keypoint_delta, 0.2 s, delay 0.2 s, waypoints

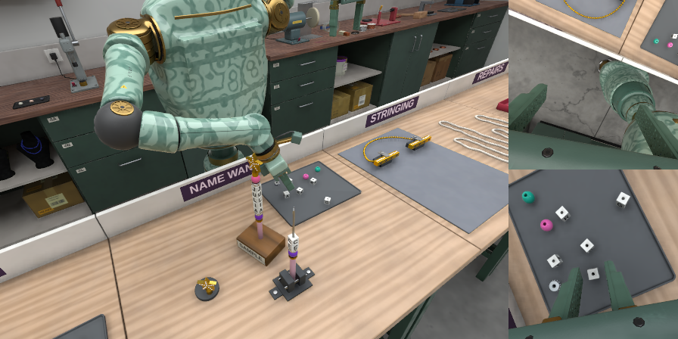R 61 502 620, 41 91 12, 28 0 -96, 29. L 277 170 964, 0 100 0, -78 0 -63, 110. Base. Camera 564, -4 59 81, 100 7 0

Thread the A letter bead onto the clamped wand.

R496507504501501500501501499 L500500500 B500500500
